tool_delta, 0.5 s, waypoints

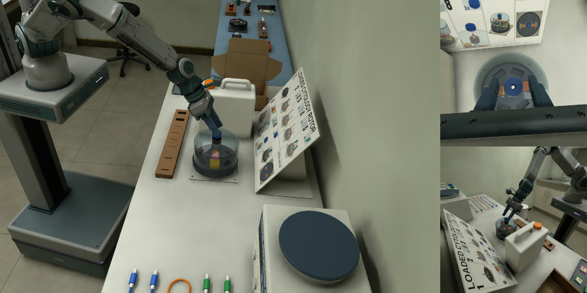R 31 689 903, 55 82 -17, -13 -12 -98, 46. Base. Camera 857, 4 65 76, 100 -6 0

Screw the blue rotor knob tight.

R497499500520464446500 B500500500
